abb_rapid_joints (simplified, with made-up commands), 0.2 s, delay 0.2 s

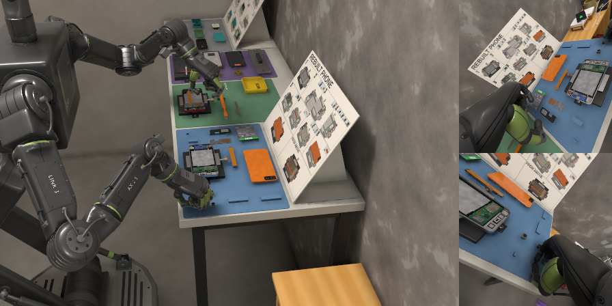R joints 24 48 -47 129 17 -85 62, 406 -191 4, 1 0 -100, 100 -6 1, 0, tips 18 37 106, 18 57 108, 6 43 74, -10 40 66, -21 39 59. L joints 43 40 -30 118 53 -91 18, 473 171 144, 0 0 -100, -87 49 0, 25, tips 16 -19 106, 17 -75 108, 7 -44 75, -10 -40 66, -21 -39 59. Torso joints 391. Base. Camera 372 -1207 868, 10 82 -56, 99 -13 -1
T_ROB_R: MoveAbsJ [23.7,47.8,-47.4,129.4,17.1,-84.8,62.0], v10, fine, tool0;
T_ROB_R: g_MoveTo 0.0;
T_ROB_R: Set_thumb [17.5,37.2,106.1];
T_ROB_R: Set_index [18.5,56.7,107.7];
T_ROB_R: Set_middle [6.4,43.5,74.2];
T_ROB_R: Set_ring [-9.7,40.2,65.9];
T_ROB_R: Set_little [-21.2,39.1,59.3];
T_ROB_L: MoveAbsJ [42.8,39.7,-29.6,118.4,52.8,-90.7,18.4], v10, fine, tool0;
T_ROB_L: g_MoveTo 24.8;
T_ROB_L: Set_thumb [16.2,-19.4,106.3];
T_ROB_L: Set_index [16.6,-74.7,107.8];
T_ROB_L: Set_middle [6.6,-43.7,74.6];
T_ROB_L: Set_ring [-9.9,-40.0,65.9];
T_ROB_L: Set_little [-21.2,-39.0,59.4];
Set_torso [390.9];
Set_base [0.0,0.0,0.0];

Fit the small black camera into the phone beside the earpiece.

T_ROB_R: Set_thumb [18.4,39.8,104.6];
T_ROB_R: Set_index [19.5,52.9,106.4];
T_ROB_R: Set_middle [6.4,43.5,72.2];
T_ROB_R: Set_ring [-9.7,40.2,63.9];
T_ROB_R: Set_little [-21.2,39.1,57.3];
T_ROB_L: g_MoveTo 25.4;
T_ROB_L: Set_thumb [16.2,-19.5,107.1];
T_ROB_L: Set_index [16.3,-74.9,107.6];
T_ROB_L: Set_middle [6.6,-43.7,74.7];
T_ROB_L: Set_ring [-10.0,-40.4,65.7];
T_ROB_L: Set_little [-20.9,-38.9,59.5];
Set_base [-0.2,0.2,0.0];
